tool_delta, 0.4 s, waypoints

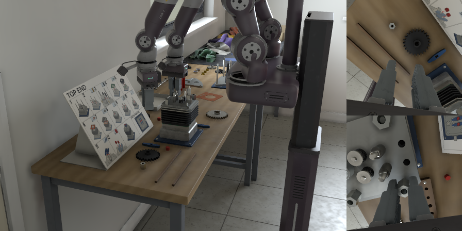R 10 523 1597, 1 100 0, -91 1 41, 17. L -86 475 1320, 1 100 0, -31 0 95, 27. Base. Camera 694, 0 36 93, 100 0 0

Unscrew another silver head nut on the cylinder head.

R501501500500501457495 L500500500 B500500500
